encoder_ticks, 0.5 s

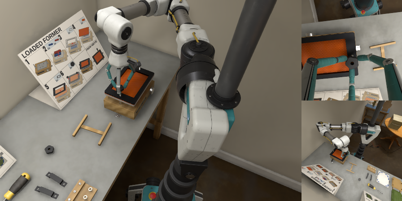R joints 85 83 -76 135 -86 96 -161, 303 -285 159, 0 0 -100, 83 55 0, 30, tips 0 -20 199, 19 11 199, -19 11 199. Torso joints 349. Base. Camera 186 442 930, -2 -66 -75, -99 -7 9
3017,2988,1182,3582,1070,3138,212,30,0,-20,199,19,11,199,-19,11,199,349,0,0,2048

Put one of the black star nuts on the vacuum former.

3005,2991,1175,3589,1058,3126,215,15,0,-10,196,4,3,194,-6,4,195,349,0,0,2048
